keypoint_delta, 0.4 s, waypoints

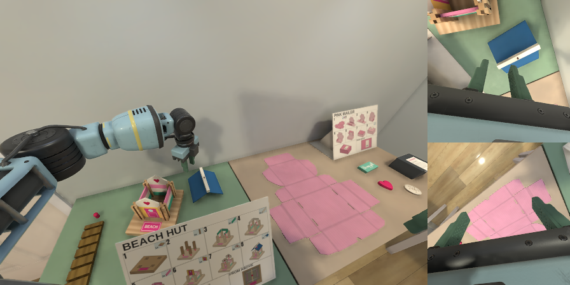R 489 329 124, 1 100 1, -100 1 10, 110. L -103 438 408, 0 100 0, 42 0 91, 36. Base. Head 5 38. Camera 662, 0 62 79, 100 0 0

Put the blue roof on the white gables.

R500500500 L538550537519501482480500513 B500500500
